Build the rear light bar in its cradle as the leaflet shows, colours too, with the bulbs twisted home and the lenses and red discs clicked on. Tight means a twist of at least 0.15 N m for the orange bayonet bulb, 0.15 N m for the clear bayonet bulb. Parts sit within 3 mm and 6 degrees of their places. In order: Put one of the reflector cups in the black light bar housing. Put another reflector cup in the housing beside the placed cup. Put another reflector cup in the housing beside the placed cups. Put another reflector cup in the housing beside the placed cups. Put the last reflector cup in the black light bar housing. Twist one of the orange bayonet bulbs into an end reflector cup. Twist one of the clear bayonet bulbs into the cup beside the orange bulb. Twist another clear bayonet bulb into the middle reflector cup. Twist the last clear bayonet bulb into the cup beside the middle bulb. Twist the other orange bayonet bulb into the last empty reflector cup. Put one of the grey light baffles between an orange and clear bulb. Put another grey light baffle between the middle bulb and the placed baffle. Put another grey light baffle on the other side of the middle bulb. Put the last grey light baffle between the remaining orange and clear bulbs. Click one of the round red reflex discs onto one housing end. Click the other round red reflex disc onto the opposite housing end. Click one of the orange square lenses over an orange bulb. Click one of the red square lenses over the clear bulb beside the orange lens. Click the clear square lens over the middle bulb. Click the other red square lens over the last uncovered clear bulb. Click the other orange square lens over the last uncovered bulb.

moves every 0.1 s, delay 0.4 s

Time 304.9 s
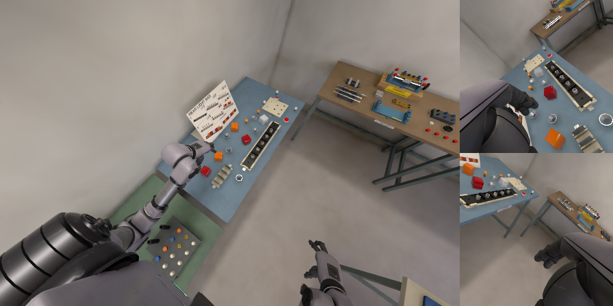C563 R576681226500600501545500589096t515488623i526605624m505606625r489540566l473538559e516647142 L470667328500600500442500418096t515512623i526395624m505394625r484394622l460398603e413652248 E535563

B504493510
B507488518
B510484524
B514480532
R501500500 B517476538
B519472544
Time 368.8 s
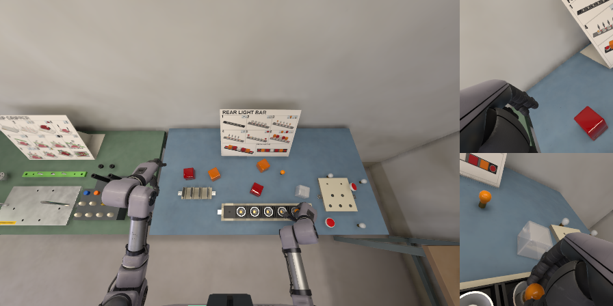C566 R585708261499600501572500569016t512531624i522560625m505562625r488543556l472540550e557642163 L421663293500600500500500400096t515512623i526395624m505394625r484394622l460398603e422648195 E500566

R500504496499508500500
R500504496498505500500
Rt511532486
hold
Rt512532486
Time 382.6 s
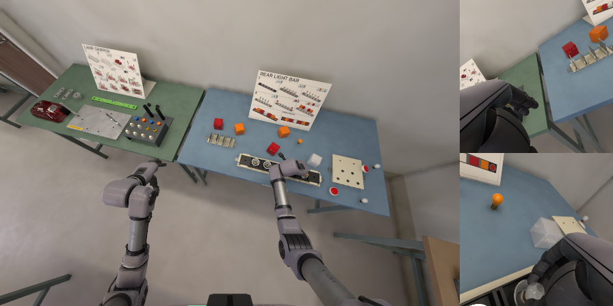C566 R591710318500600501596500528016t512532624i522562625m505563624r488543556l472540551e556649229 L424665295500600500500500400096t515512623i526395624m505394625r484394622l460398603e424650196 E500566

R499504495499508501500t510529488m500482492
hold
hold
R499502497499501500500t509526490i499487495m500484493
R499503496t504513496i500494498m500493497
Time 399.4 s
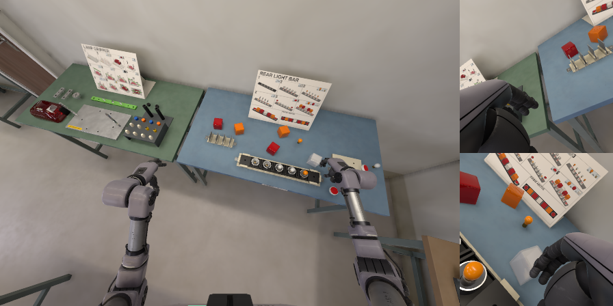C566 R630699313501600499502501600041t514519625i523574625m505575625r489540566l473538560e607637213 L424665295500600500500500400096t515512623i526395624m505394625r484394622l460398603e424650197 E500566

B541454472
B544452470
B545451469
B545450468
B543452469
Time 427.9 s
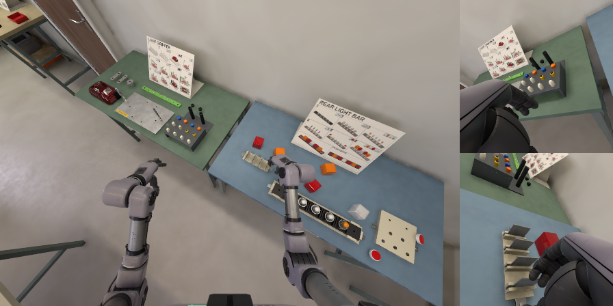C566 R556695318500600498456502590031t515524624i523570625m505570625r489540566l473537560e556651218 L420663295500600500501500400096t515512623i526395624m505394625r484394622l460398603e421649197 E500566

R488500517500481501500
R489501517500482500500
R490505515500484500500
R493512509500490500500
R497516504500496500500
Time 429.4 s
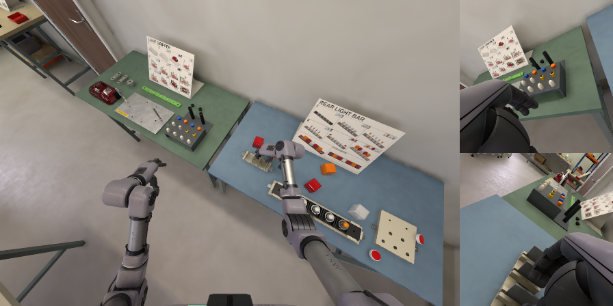C566 R545703333500600500413500550028t515526624i522569625m505568625r489540566l473537560e556642246 L420663295500600500501500400096t515512623i526395624m505394625r484394622l460398603e421648197 E500566

Rt500501500i500499500m500499500r500501500l500501500
Rt500502500i500499500m500499500r500501500l500501500
Rt499497501i500502501r500500501l500500501
Rt500502500i500498500m500497500
Rt500504500i500496500m500496500
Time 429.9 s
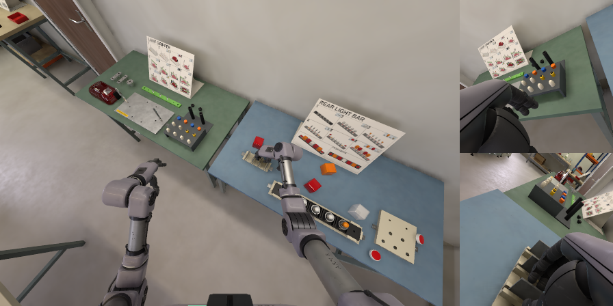C566 R544707334499600500413499550018t515531624i522565625m505563625r489540566l473537559e556641247 L420663295500600500501500400096t515512623i526395624m505394625r484394622l460398603e421648197 E500566

Ri500495500m500496500
Rt500504500i500496500m500496500
Rt500503500i500496500m500496500
Rt500503500i500495500m500495500
Rt500503500i500495500m500495500
Rt500502500i500495500m500499500
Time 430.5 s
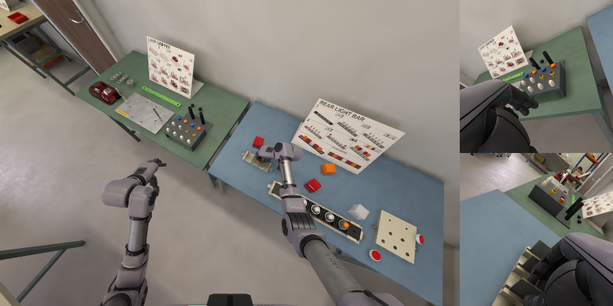C566 R545707333500600500413500550009t515535624i522561625m505558625r489540566l473538560e556641247 L420663295500600500501500400096t515512623i526395624m505394625r484394622l460398603e421648197 E500566

Rt500501500i500496500m500499500
Rt501513495i500495497m500493496r500500498l500500498
Rt503525489i499490495m500487493r500500497
Rt504531484i499486493m500485491r500500497l500500497
R500498500t504529485m500485491r500500497
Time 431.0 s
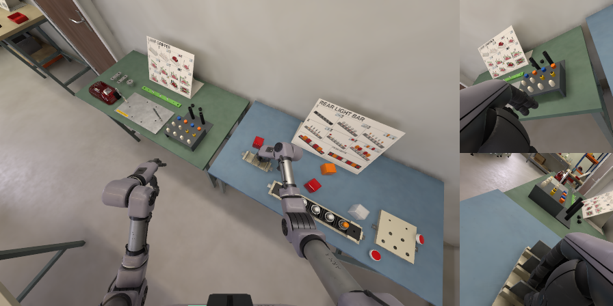C566 R544707334500600500413499550001t515538625i521554625m505554626r489540566l473538560e556641247 L420663295500600500501500400096t515512623i526395624m505394625r484394622l460398603e421648197 E500566

R500490500m500484491r500500497l500500498
R500480499t504528486i499485493r500500497l500500498
R501466499r500500497l500500498
R503456496
R511461483499499501500r500501497l500501498
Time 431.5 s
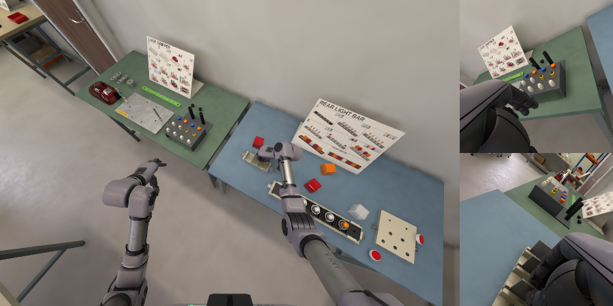C566 R544707334499600500413499550000t515541623i521553625m505553625r489540563l473538557e556641247 L420663295500600500501500400096t515512623i526395624m505394625r484394622l460398603e421648197 E500566

R520474468499498502500
R527488456499498503500
R529497453498499503500r500501499l500501498
R530501451498499503500
R531502450498498503500
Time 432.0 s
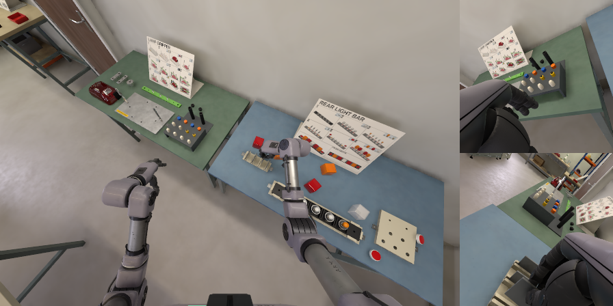C566 R546690331499600501413499550000t515541623i521553625m505552625r489540559l473538554e558644242 L420663295500600500501500400096t515512623i526395624m505394625r484394622l460398603e421648197 E500566

R530501451498498503500t505528486r500501499l500501499
R530501452498498504500
R530501451498498504500
R530501452498498503500
R529502453499498503500
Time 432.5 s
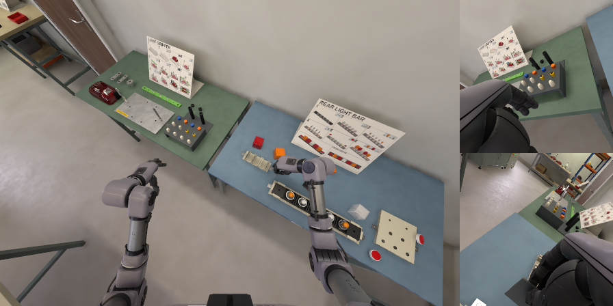C566 R561687306495600499412496547000t515541623i521553625m505552625r488542557l472539552e580647218 L420663295500600500501500400096t515512623i526395624m505394625r484394622l460398603e421648197 E500566

R527506456499499503500
R520518468499499503500
R511528482
R503530493
R501524497
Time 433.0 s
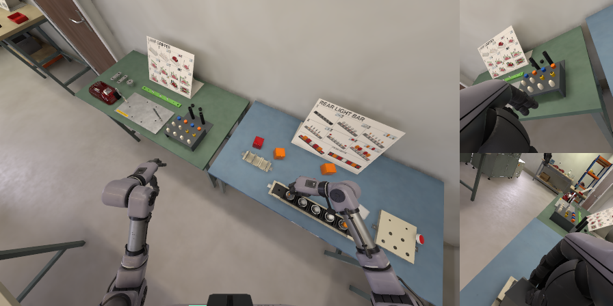C566 R577687281490599496411493544000t515541623i521554625m505552625r488543556l472540551e612629195 L420663295500600500501500400096t515512623i526395624m505394625r484394622l460398603e421648197 E500566

R501513500
hold
hold
hold
R499502500499499499500
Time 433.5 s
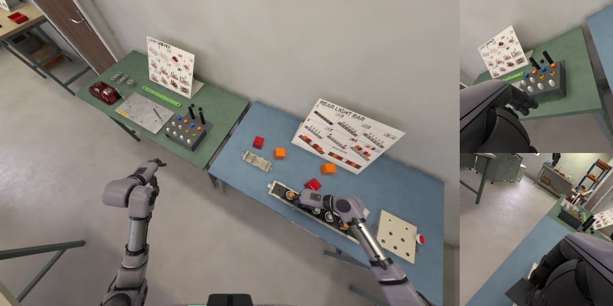C566 R583699271487599495410491544000t515541623i521554625m505552625r488543556l472540551e614626190 L420663295500600500501500400096t515512623i526395624m505394625r484394622l460398603e421648197 E500566

R499504500498497498500
R500504502
R502502505
R505501507
R506501508
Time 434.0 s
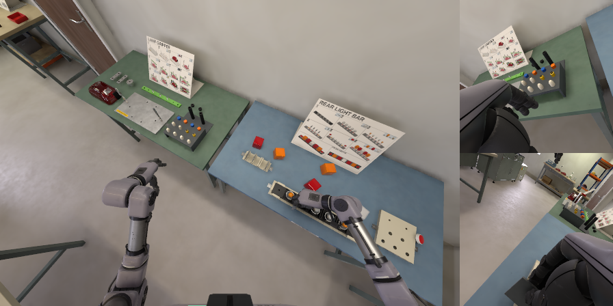C566 R583701271489599494410492543000t515541623i521554625m505552625r488543556l472540551e612627190 L420663295500600500501500400096t515512623i526395624m505394625r484394622l460398603e421648197 E500566

R506500508
R507500508
R507500508
R507500509
R507500508
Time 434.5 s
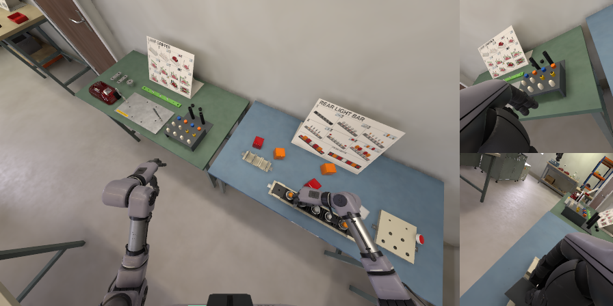C566 R584701274490599493409493541000t516541623i521554625m505552625r488543556l472540551e610630193 L420663295500600500501500400096t515512623i526395624m505394625r484394622l460398603e421649197 E500566

R506500507
R506500507
R505500506
R502501504502500498500t503528487m500486492
R500502501503500497500
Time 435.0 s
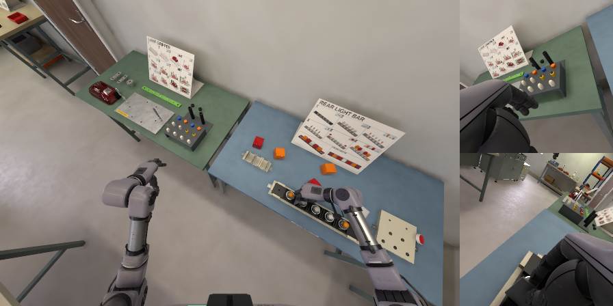C566 R588702278489599493409493541000t516541623i521554625m505552625r488543556l472540551e610631198 L420663295500600500501500400096t515512623i526395624m505394625r484394622l460398603e421648197 E500566

R497503498505500496500
R496503496507500496500
hold
R499500499502500499500
hold
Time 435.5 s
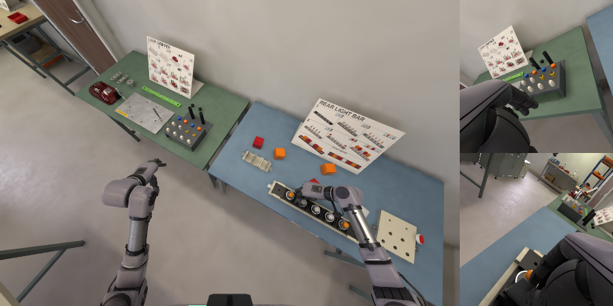C566 R589702280492600496409494541000t515541624i521554625m505552625r488543556l472540551e609631199 L420663295500600500501500400096t515512623i526395624m505394625r484394622l460398603e421648197 E500566

hold
hold
hold
hold
hold
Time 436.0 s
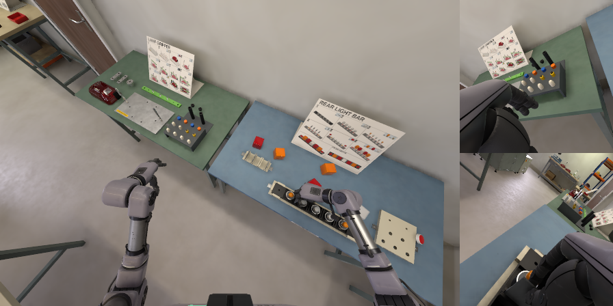C566 R588703280495600502409495541000t515541624i521554625m505552625r488543556l472540551e609631195 L420663295500600500501500400096t515512623i526395624m505394625r484394622l460398603e421649197 E500566

hold
R499504500
R499508500
R499509499
R500508499
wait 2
R500501500
